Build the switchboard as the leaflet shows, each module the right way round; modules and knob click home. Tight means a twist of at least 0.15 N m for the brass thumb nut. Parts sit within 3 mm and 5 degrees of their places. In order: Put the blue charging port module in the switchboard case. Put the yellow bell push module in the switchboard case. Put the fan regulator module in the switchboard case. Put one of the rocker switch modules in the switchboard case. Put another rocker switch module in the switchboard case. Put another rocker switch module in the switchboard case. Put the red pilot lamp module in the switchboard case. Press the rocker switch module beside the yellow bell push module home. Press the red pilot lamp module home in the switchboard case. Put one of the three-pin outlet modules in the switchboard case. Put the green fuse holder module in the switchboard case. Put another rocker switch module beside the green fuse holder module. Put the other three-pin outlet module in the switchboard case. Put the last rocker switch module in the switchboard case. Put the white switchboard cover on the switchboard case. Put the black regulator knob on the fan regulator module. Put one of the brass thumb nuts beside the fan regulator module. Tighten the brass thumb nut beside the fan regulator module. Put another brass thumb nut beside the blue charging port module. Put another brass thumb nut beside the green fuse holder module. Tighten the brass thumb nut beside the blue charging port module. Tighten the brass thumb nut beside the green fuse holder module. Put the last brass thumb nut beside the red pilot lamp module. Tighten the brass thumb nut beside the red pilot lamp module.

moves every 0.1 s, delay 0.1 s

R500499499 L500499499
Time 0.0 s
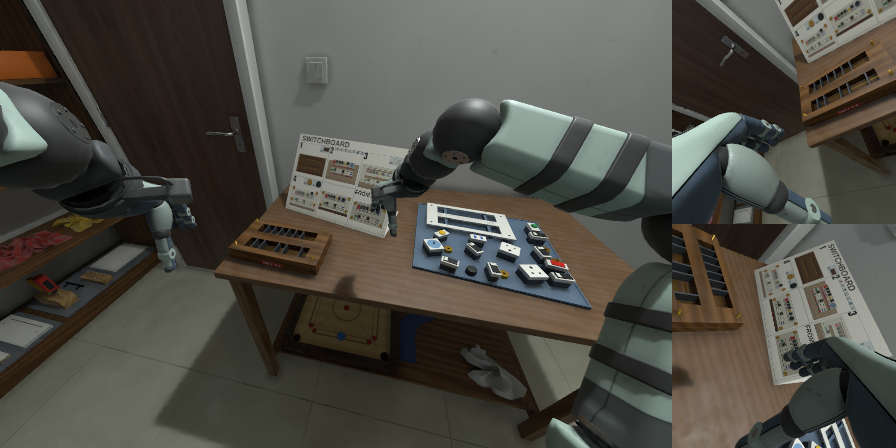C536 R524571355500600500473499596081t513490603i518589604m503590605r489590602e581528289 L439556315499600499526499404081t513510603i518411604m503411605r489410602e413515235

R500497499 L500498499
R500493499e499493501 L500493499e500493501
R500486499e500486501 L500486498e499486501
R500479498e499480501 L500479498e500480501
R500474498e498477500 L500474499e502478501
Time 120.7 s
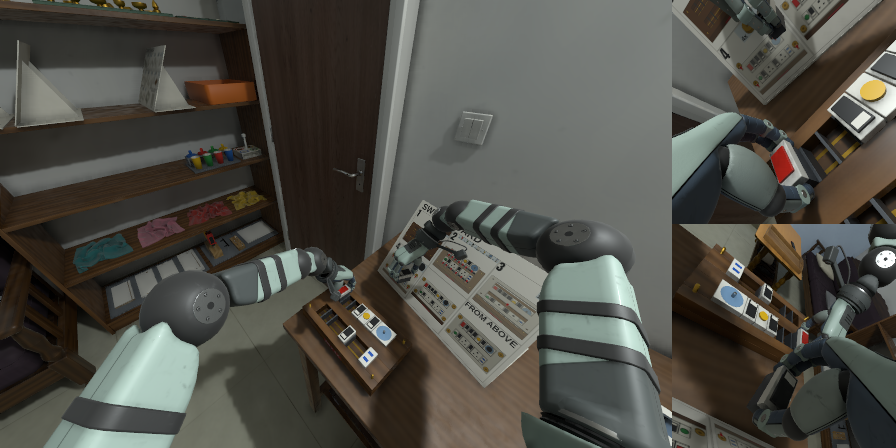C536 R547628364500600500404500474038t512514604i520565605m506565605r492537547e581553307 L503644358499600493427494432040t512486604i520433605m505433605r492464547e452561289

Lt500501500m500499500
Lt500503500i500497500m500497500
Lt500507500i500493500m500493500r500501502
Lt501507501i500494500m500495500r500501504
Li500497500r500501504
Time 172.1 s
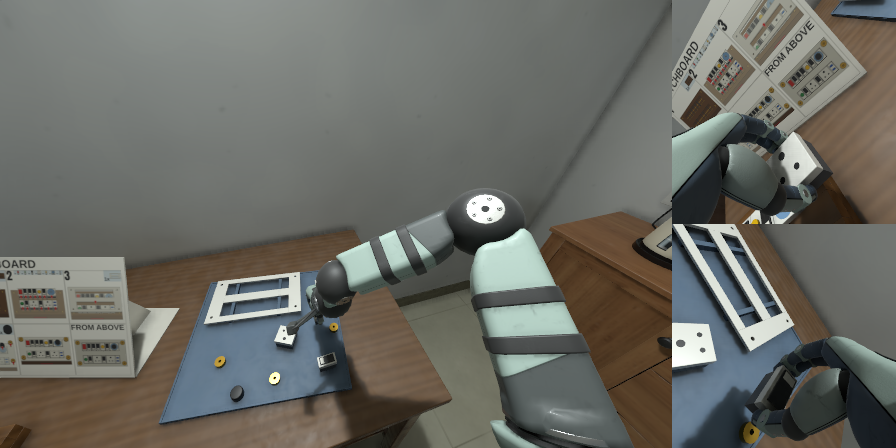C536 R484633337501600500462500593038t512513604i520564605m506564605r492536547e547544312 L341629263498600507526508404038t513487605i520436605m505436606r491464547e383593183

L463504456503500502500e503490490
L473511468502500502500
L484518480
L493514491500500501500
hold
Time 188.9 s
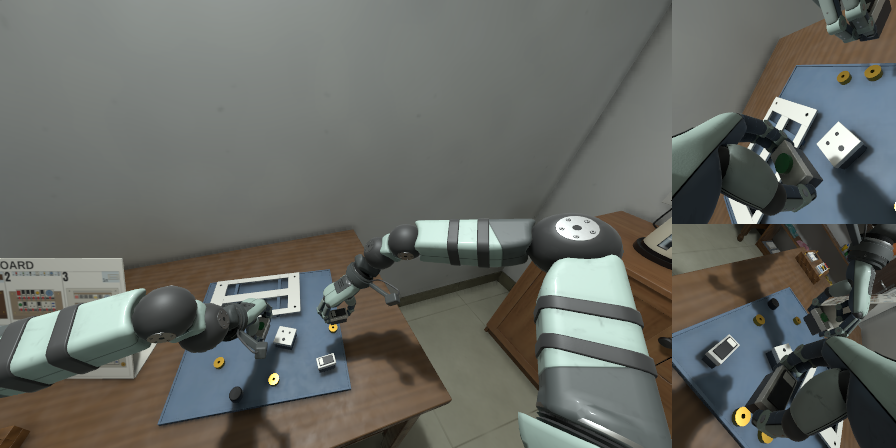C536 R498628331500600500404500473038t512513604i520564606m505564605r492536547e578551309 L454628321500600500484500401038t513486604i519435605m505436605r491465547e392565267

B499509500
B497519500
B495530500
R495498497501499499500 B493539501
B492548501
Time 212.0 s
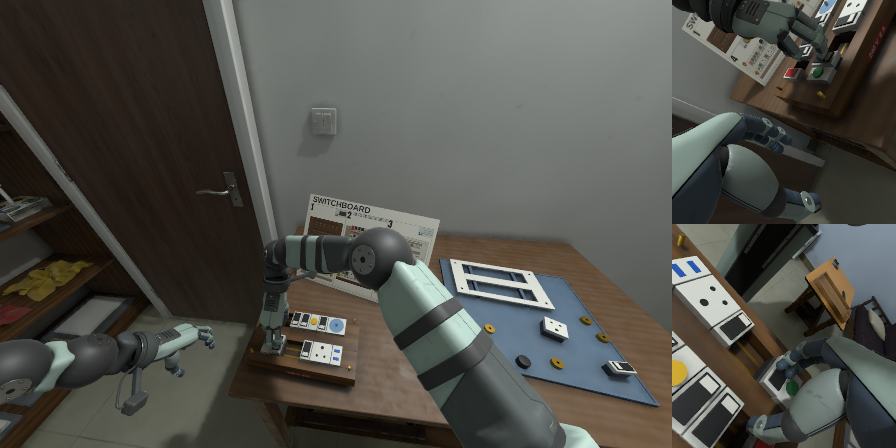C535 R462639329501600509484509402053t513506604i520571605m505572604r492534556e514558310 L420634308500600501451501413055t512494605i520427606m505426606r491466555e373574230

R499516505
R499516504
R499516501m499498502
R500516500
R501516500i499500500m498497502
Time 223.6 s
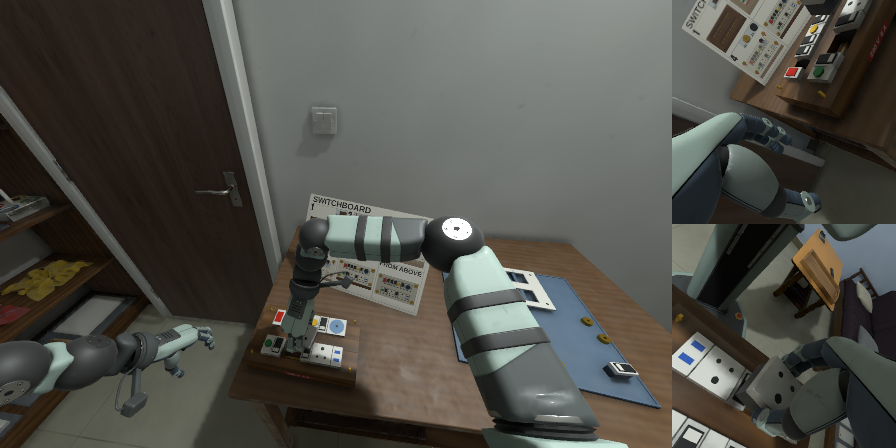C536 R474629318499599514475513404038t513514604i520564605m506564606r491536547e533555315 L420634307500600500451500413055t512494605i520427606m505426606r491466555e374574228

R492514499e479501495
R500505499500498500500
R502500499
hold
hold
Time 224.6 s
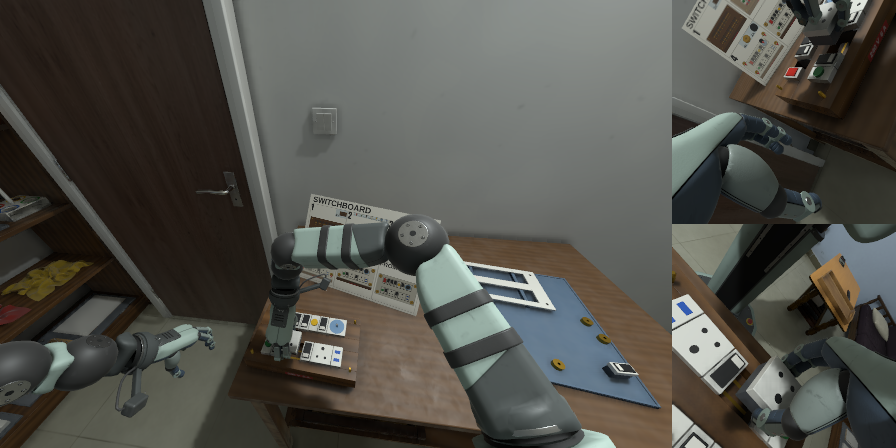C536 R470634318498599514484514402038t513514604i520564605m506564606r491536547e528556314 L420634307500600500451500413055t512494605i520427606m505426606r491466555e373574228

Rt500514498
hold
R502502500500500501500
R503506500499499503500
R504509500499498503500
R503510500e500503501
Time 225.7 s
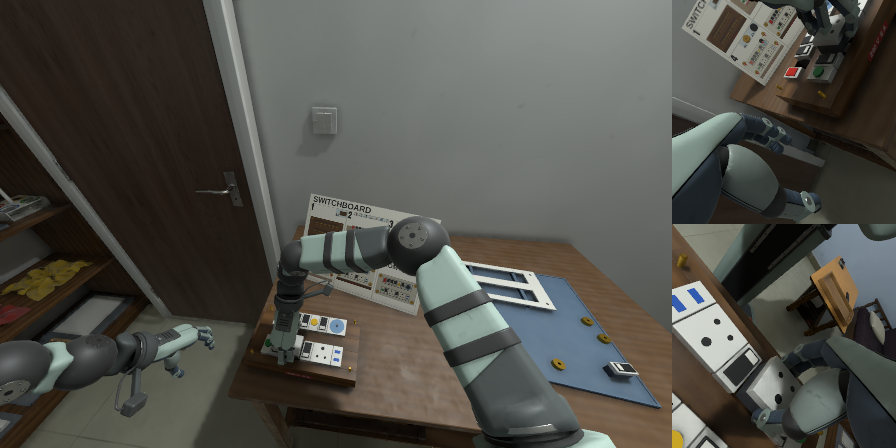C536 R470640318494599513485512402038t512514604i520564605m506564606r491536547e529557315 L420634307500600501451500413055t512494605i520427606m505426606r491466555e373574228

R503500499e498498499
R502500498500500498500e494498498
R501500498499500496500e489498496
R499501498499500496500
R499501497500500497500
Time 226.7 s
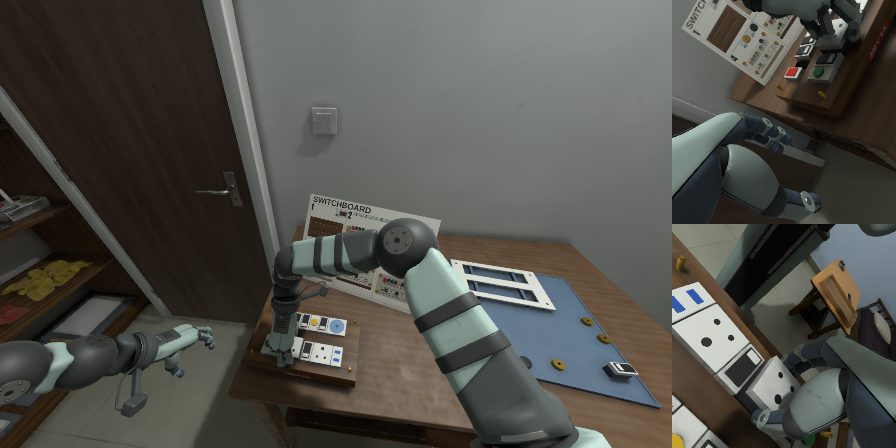C536 R470643318500600509486509401038t512513604i520564605m506563606r491536547e524557313 L420634307500600501451500413055t512494605i520427606m505426606r491466555e373574228

R502503502493499502500
R502503501496500501500
hold
R502502500500500500500
hold
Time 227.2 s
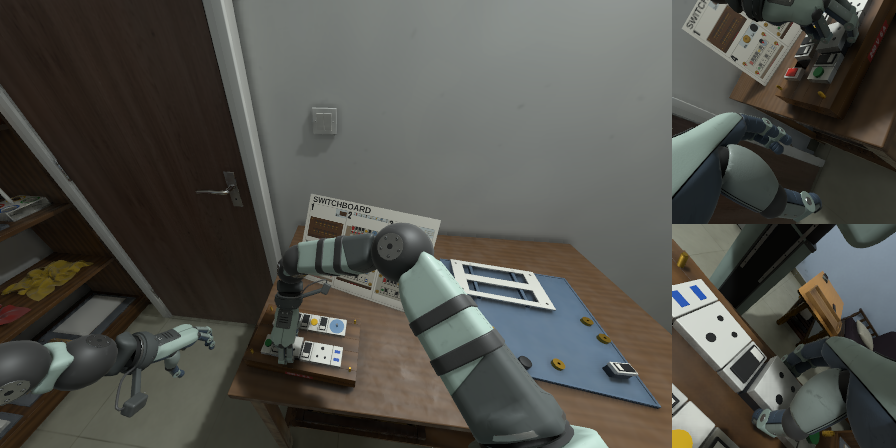C536 R470643319498600500486499401037t512514604i520564605m506563606r491536547e523559314 L420634307500600501451500413055t512494605i520427606m505426606r491466555e373574228

hold
R502500500
R502499500t501511498i500496499m500495498
Rt500504500i500498500m500498500
Rt500499500i499500500m500499500
Ri499500500m500500501
Rt500499500i500501500m500501500
Rt500499500
Rt500497500i501503500m500503499
Rt500494500i500507500m500508499r500499503
Rt500491500i500509500m500511499r501498505
Ri500508500r501498505
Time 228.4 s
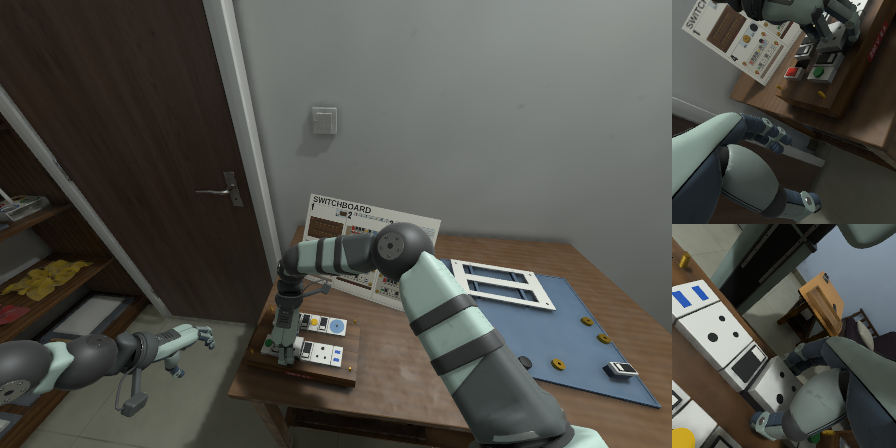C536 R470643319498600500486500401049t512508604i520570605m506570605r491535548e524559314 L420634307500600501451500413055t512494605i520427606m505426606r491466555e373574228

Rr500499505
Rr500500504
R501499499
R501496499r500500502
R501492499
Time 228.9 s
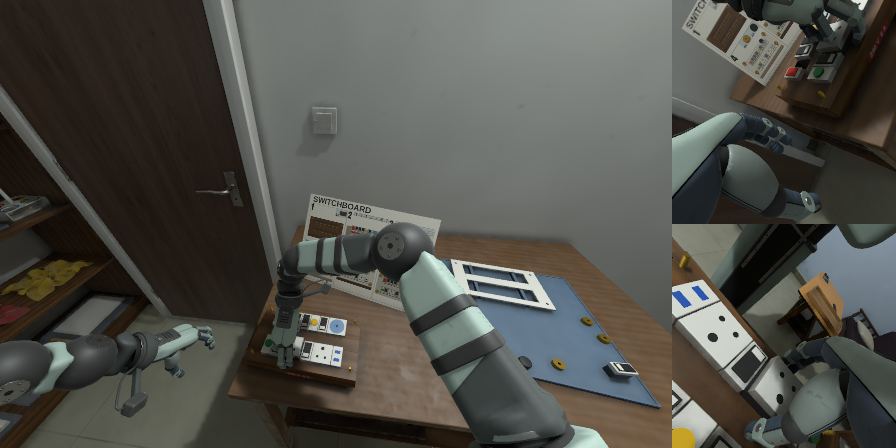C536 R470643319498600500486500401061t512502604i520576605m506577605r492534554e524559313 L420634307500600501451500413055t512494605i520427606m505426606r491466555e373574228

R501488499
R501486500t501502500i500498500m500498500
R501486501501501500500i500499500m500499500
R502487504502501499500t501506500i500497500m500497500
R504491511504501498500t500501500i500499500m500499500
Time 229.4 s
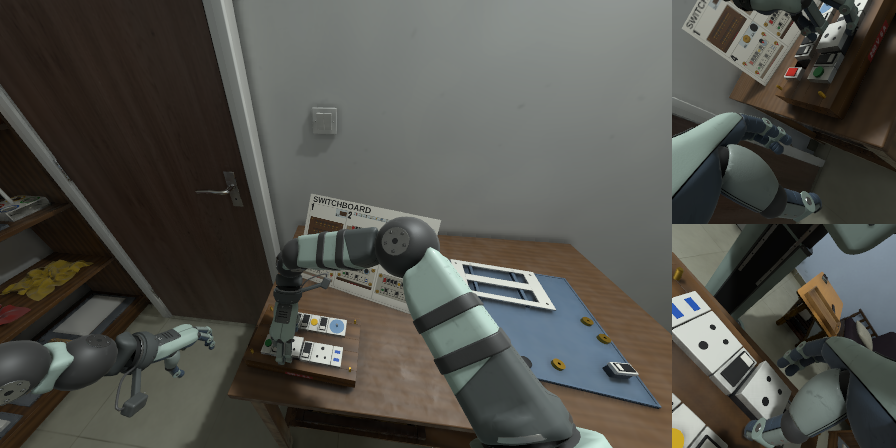C536 R470637319499600501485501401059t513504604i520575605m506576605r491534555e525554312 L420634307500600501451500413055t512494605i520427606m505426606r491466555e373574228

R504495516507501498500t500503500i500499500m500498500
R504497516507501498500t500508500i500496500m500495500r500500499
R503498512505501499500t500501500i500499500m500498500r500500501
R503499506t500499500
R502499502i500501500r500500501
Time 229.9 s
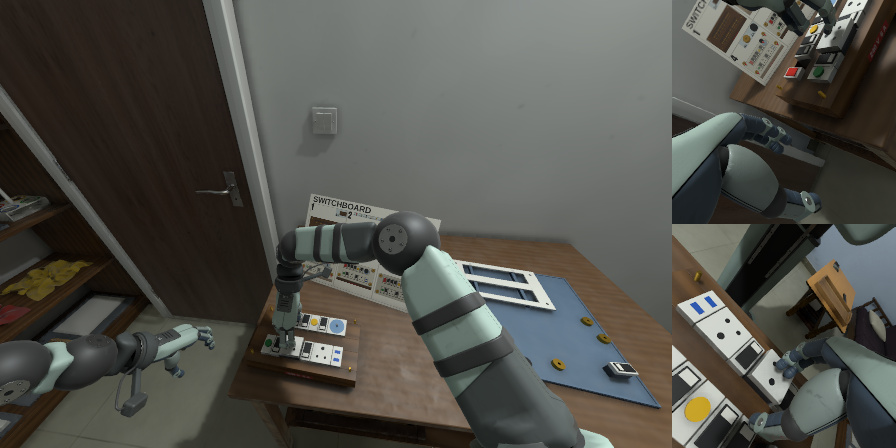C536 R471635327502599510484510402050t513509605i520572605m506572605r491534555e523552311 L420634307500600501451500413055t512494605i520427606m505426606r491466555e374574228

hold
hold
R501503498501499500500
R501508498
R501512499
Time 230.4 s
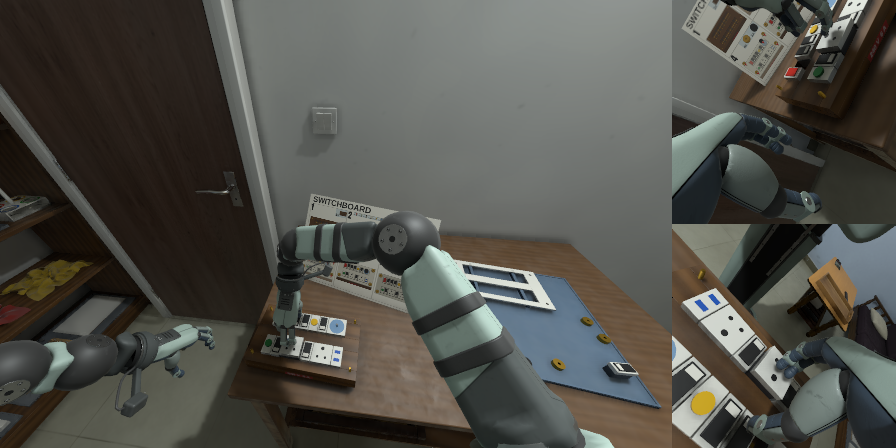C536 R471636327502599511484511402053t513506604i520573605m506572605r491534556e522553311 L420634307500600501451500413055t512494605i520427606m505426606r491466555e373574228

R502514501
R502516501
R501517501
R501517501m499501501
R502514501
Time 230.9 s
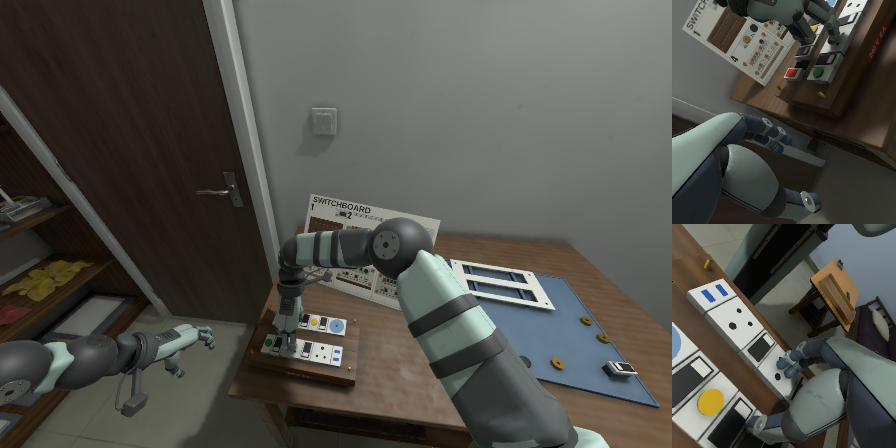C535 R471641328501600509485509402054t513506604i520573605m506572604r491534556e521556313 L420634308500600501451501413055t512494605i520427606m505426606r491466555e373574229

R502514501
Rm499501502
hold
Ri500500501m499502502
R502512501 L503499501
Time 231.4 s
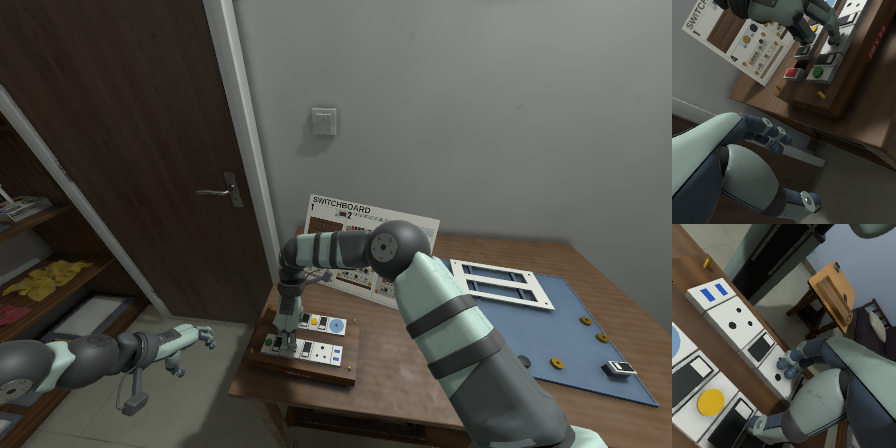C535 R471641328501600508485508401053t513506604i520572605m505572604r491534556e521557313 L420634308500600501451501413055t512494605i520427606m505426606r491466555e373575230

R502503502 L515500504
R501492502t500502500i500497501m500499501 L529500508
R501482501t500505500i500495500m500495500 L544500511
R501475499i500493500m500495499 L553499511
R502481498t500505500i500496500m500495500 L550499509500500500500
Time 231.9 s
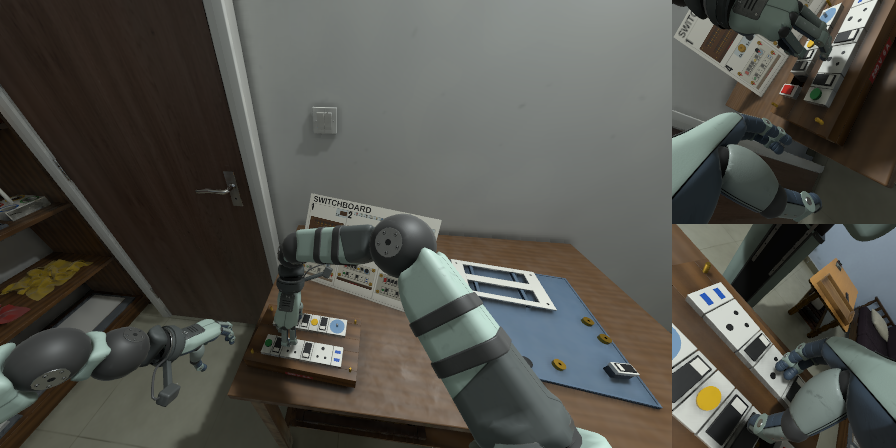C536 R472635327502599510485510402046t513510604i520568605m505569605r491534556e523552310 L437634311500600500451500413055t512494605i520427606m505426606r491466555e377571242

Rt500504500i500495500m500495500 L539500507e516497536
Rt500504500 L521500504
R500500499t500501500i500499500m500499500 L508500501
Rt500506499i500497499m500497499r500500499
Rt500502500i500499500m500499500
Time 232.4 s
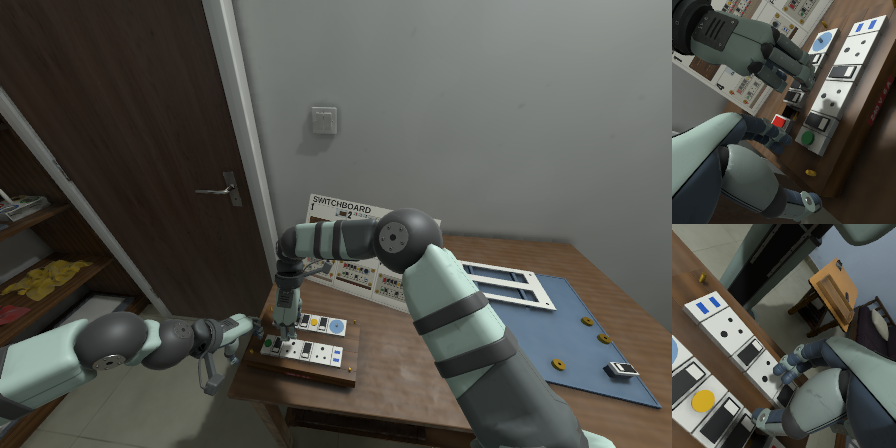C536 R471633327502599511485511402037t513514604i520564605m505564605r491534556e523550310 L447634314500600500452500413055t512494605i520427606m505426606r491466555e381570252

Rt500504500i500497500m500497500
Rt500499500i500501500m500500501
R502500500r500500501 L501500500
R502500500m500501500
hold
hold
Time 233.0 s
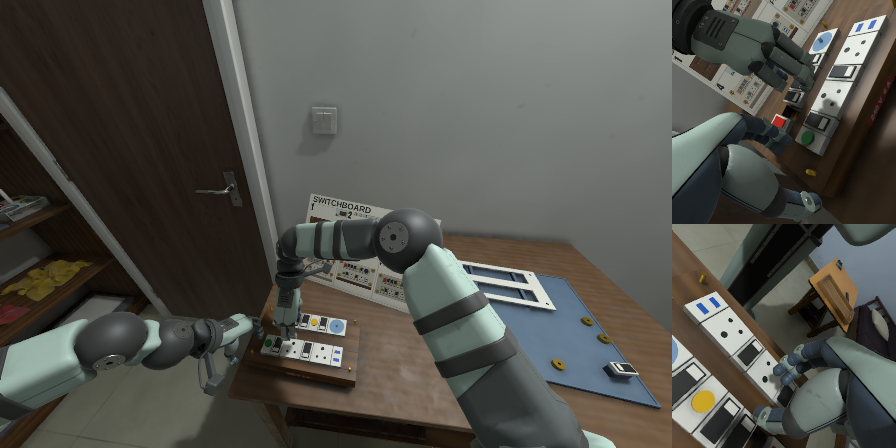C536 R472633327502599511485511402035t513515604i520563605m505563605r491534556e523550310 L447634314500600500452500413055t512494605i520427606m505426606r491466555e381570252

hold
B500496498
B499488495
B499479491
B499470488
B498462484
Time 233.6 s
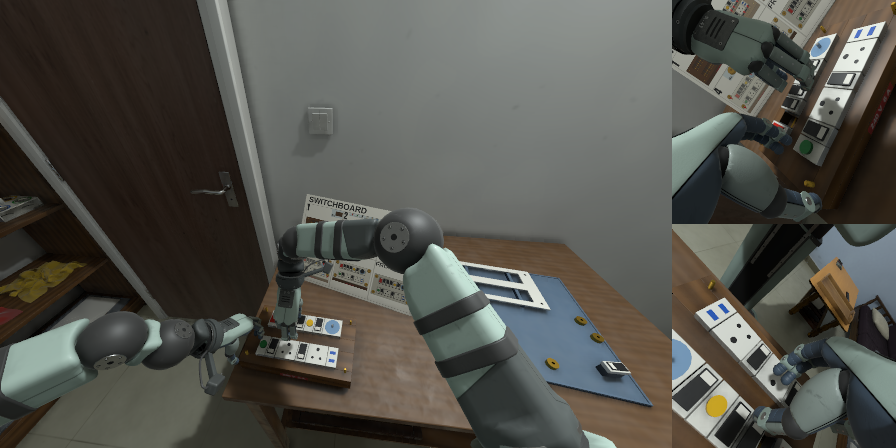C536 R473633328502599511485511402035t513515604i520563605m505563605r491534556e527550311 L448635314500600500451500413055t512494605i520427606m505426606r491466555e385570254

R502500500 B497454481
B497448478
B497442476
B496438473
B495433471
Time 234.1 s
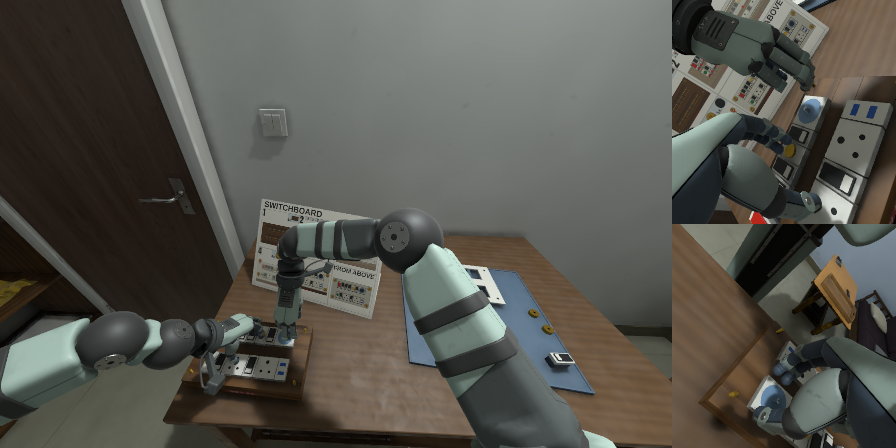C536 R472633328502599511485511402035t513515604i520563605m505563605r491534556e528550310 L447634314500600500451500413055t512494605i520427606m505426606r491466555e386570254

B495430470
B495427470
B496428470
B496427469
B495428469
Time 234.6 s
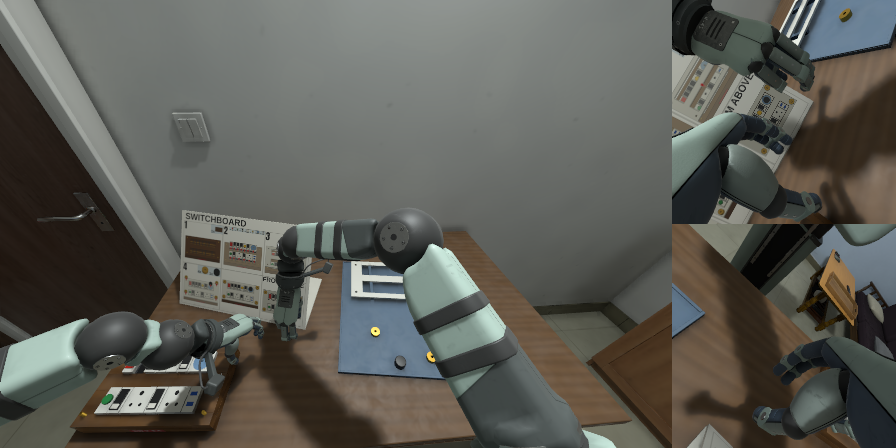C536 R472633327501599511484511402035t513515604i520563605m505563605r491534556e527550310 L447634314500600500451500413055t512494605i520427606m505426606r491466555e385570254

B495431471
B496435473
B496440474
B496445476
B497451479
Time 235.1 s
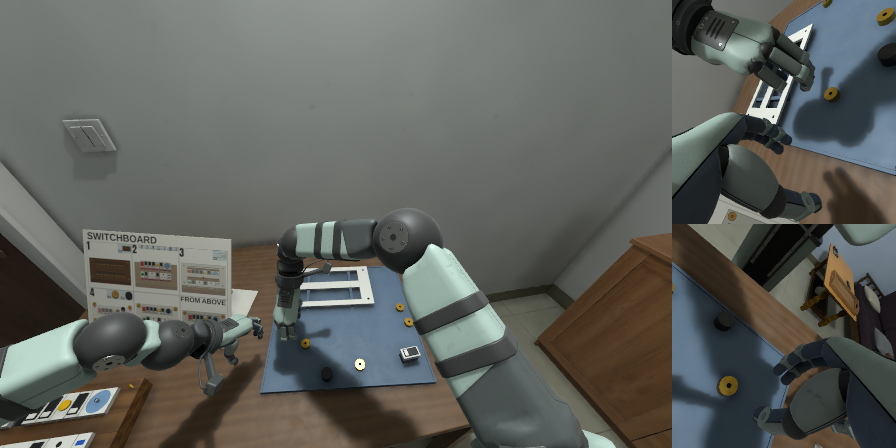C536 R471633327501599511484511402035t513515604i520563605m505563605r491534556e525550310 L446634314500600500452500413055t512494605i520427606m505426606r491466555e383570253

B498457482
B499465485
B499473489
B499482493
B499491496
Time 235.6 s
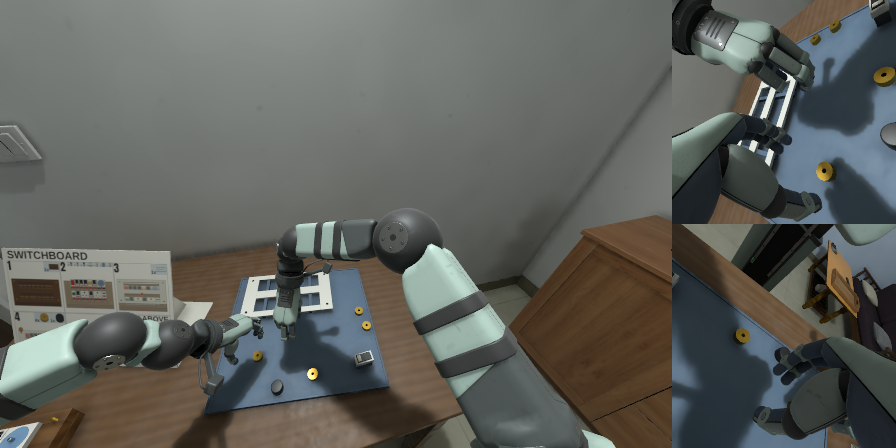C536 R471633327501599511484511402035t513515604i520563605m505563605r491534556e522550309 L446634314500600500452500413055t512494605i520427606m505426606r491466555e381570252

hold
hold
hold
hold
hold
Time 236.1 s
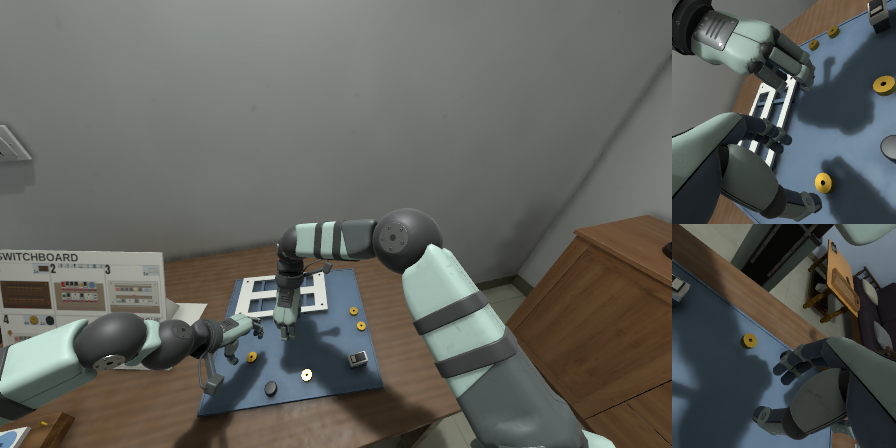C536 R472633327502599511485511402035t513515604i520563605m505563605r491534556e523550310 L447635314500600500451500413055t512494605i520427606m505426606r491466555e382570252

hold
hold
hold
R511495501500510500500
R522490503499522500500 L504499499500501500500
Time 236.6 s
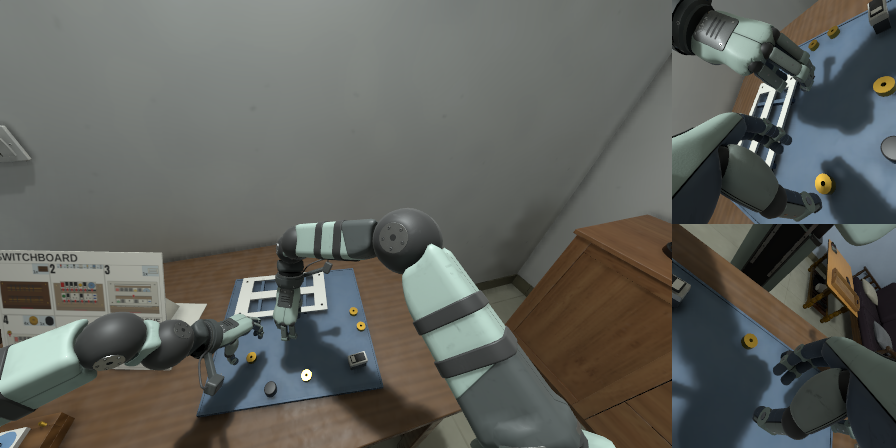C536 R472633327502599511483511402035t513515604i520563605m505563605r491534556e525550311 L447635314500600500451500413055t512494605i520427606m505426606r491466555e381570252

R533486506498532501500 L517499499500505500500
R539484507498539502500 L532499499500510500500
R542482507498542502500 L548499499500516501500
R542482507498543502500 L558499499500520501500e530499540
R541482507498542502500e570509488 L562499499500521500500
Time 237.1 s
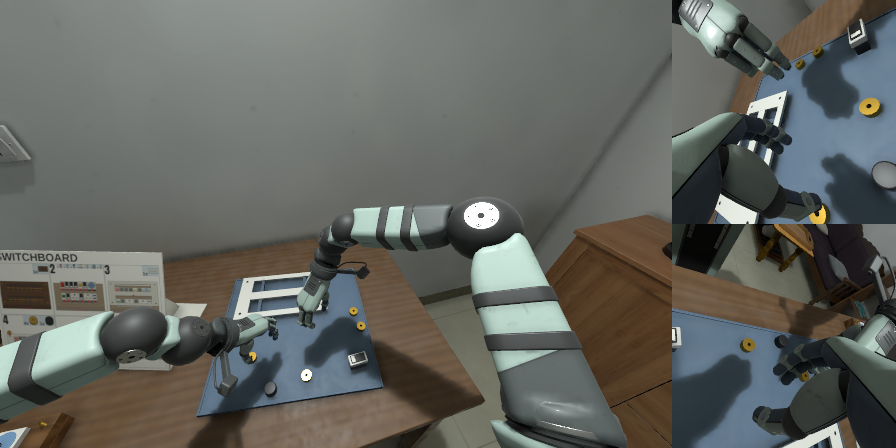C536 R490625331505600505428507431035t513515604i520563605m505563605r491534556e562549313 L461634314499600500437500422055t512494605i520427606m505426606r491466555e389569264

R541482507498543502500e568510481 L563500498500522499500
R540482507499542502500e560509475 L563500498500522500500
R541482507499543502500e555509471 L564499498500522500500
R541482506500543502500e548510469 L563500498500522500500
R539483506500541502500 L558502498501520499500
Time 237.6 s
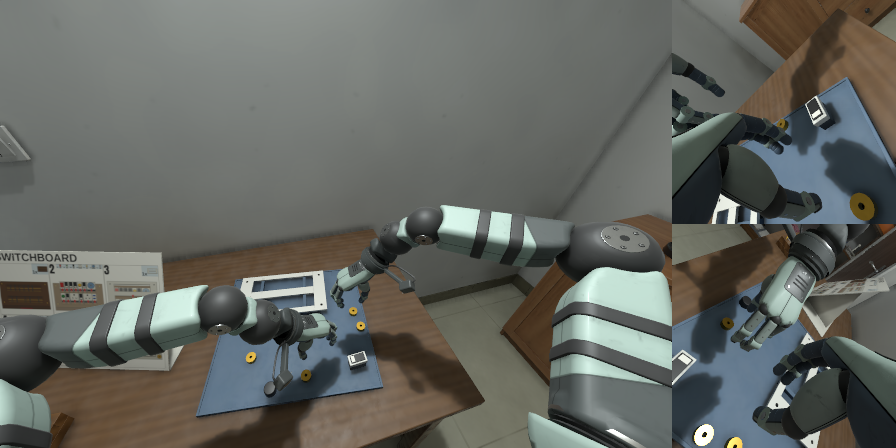C536 R511616336502600500400502502035t513515604i520563605m505563605r491534556e594554300 L494635313499600500412499453055t512494605i520427606m505426606r491466555e412569283

R533485505500535502500 L545510498501516499500
R525488504500528501500 L529515498500511500500
R512493502500516500500 L513511499500505500500
R503497500 L503504499
hold
